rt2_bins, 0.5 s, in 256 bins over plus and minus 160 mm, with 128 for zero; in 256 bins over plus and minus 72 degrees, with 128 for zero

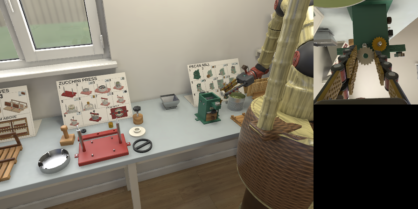R 538 -17 155, -10 90 -42, -99 -10 2, 31. Base. Camera -458 631 690, 86 -18 -48, -22 -98 -4

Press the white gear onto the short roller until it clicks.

0 127 138 104 135 127 128 213 128 128 128
